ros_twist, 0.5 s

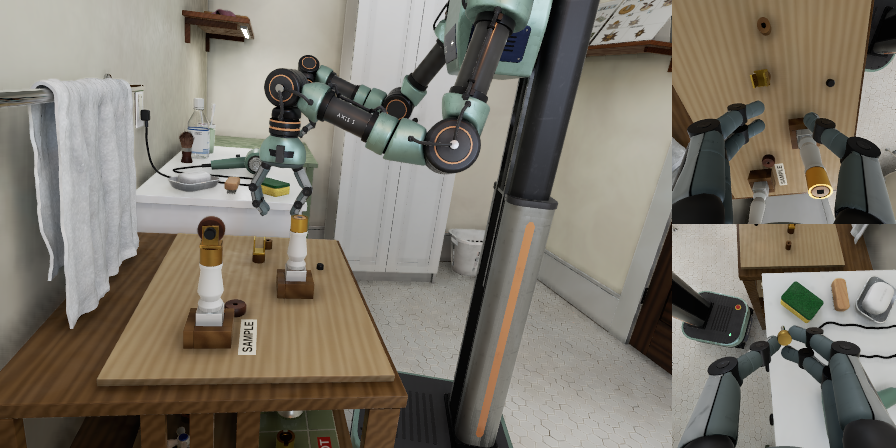R 522 -216 244, -4 60 -80, 97 22 12, 3, tips 0 -12 145, 12 13 147, -12 4 143. L 437 287 146, 1 -3 -100, -100 -9 -1, 43, tips 0 31 145, 12 -29 147, -12 -29 146. Base. Camera 229 1123 395, 10 -95 -30, -99 -14 10

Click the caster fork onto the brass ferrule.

right_twist: {linear: {x: 0.000, y: 0.000, z: 0.000}, angular: {x: 0.00, y: 0.00, z: 0.00}}
right_gripper: {position: 0.000}
right_thumb: {thumb_x: 0.000, thumb_y: 0.000, thumb_z: 0.000}
right_index: {index_x: 0.000, index_y: 0.000, index_z: 0.000}
right_middle: {middle_x: 0.000, middle_y: 0.000, middle_z: 0.000}
left_twist: {linear: {x: 0.085, y: -0.048, z: -0.084}, angular: {x: 0.04, y: 0.03, z: 0.34}}
left_gripper: {position: 0.044}
left_thumb: {thumb_x: 0.000, thumb_y: 0.000, thumb_z: 0.000}
left_index: {index_x: 0.000, index_y: 0.000, index_z: 0.000}
left_middle: {middle_x: 0.000, middle_y: 0.000, middle_z: 0.000}
cmd_vel: {linear: {x: 0.000, y: 0.000}, angular: {z: 0.000}}
